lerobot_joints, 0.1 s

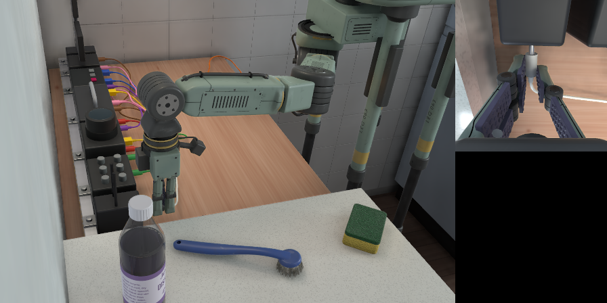R joints -64 104 88 55 -100 -100 6, 759 376 59, 0 0 -100, 2 -100 0, 12. Torso joints 576. Base. Camera 931 1130 714, -31 -77 -56, -94 33 7
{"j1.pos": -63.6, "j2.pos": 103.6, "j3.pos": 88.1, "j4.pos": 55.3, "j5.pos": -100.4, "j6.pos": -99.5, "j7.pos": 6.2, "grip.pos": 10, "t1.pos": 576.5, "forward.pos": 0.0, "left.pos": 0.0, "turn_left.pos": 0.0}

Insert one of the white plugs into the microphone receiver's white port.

{"j1.pos": -62.4, "j2.pos": 103.4, "j3.pos": 88.1, "j4.pos": 53.6, "j5.pos": -100.0, "j6.pos": -99.3, "j7.pos": 6.9, "grip.pos": 0, "t1.pos": 576.5, "forward.pos": 0.2, "left.pos": 0.0, "turn_left.pos": 0.0}
